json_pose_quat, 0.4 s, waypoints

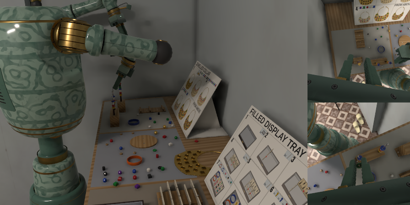R 361 -14 201, -32 38 -87, 77 63 0, 13. L 557 124 408, 19 -34 -92, -86 -50 0, 26. Base. Camera -505 -1141 591, 67 67 -32, 70 -71 -4
{"right": {"position": [0.361, -0.014, 0.201], "rotation": [0.233, -0.415, -0.873, -0.110], "gripper": 0.013}, "left": {"position": [0.557, 0.124, 0.408], "rotation": [0.100, 0.850, -0.488, 0.171], "gripper": 0.026}, "base": [0.000, 0.000, 0.000]}

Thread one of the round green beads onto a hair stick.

{"right": {"position": [0.353, -0.004, 0.200], "rotation": [0.232, -0.415, -0.873, -0.111], "gripper": 0.010}}
